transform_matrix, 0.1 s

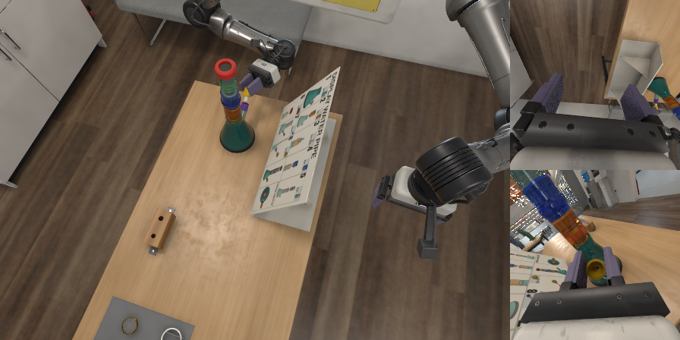R 241 -198 148, 92 -39 -5, -38 -86 -33, 29. L 562 277 388, 0 0 -100, 0 -100 0, 94. Base. Camera 828 97 991, -35 -18 -92, -37 93 -4
right matrix: -0.078 -0.382 0.921 0.241 -0.321 -0.865 -0.386 -0.198 0.944 -0.326 -0.055 0.148; gripper: 0.029
left matrix: 1.000 0.000 0.000 0.562 0.000 -1.000 0.000 0.277 0.000 0.000 -1.000 0.388; gripper: 0.094
base: 0.000 0.000 0.000

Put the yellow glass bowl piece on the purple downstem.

right matrix: -0.078 -0.381 0.921 0.245 -0.322 -0.865 -0.385 -0.198 0.944 -0.326 -0.055 0.144; gripper: 0.023
left matrix: 1.000 0.000 0.000 0.561 0.000 -1.000 0.000 0.277 0.000 0.000 -1.000 0.388
